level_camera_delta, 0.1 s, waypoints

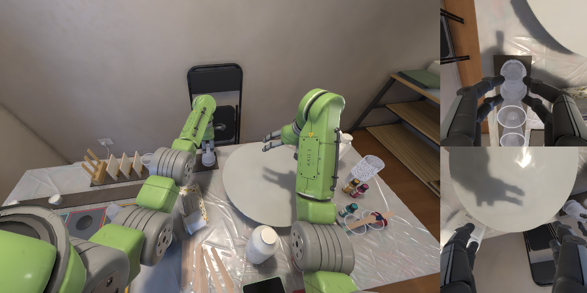R 242 475 411, 3 94 34, -99 -2 14, 126, tips 18 -74 147, 18 74 147, -18 74 147, -18 -74 147. L -64 648 562, 0 100 -1, 16 0 -99, 29, tips 18 22 146, 18 -23 146, -18 -24 146, -18 22 146. Base. Camera 778, 0 75 66, 100 0 0

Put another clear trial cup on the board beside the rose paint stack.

R500500500 L495433498501500500483t500495499i500507498m500507498r500492498 B500500500
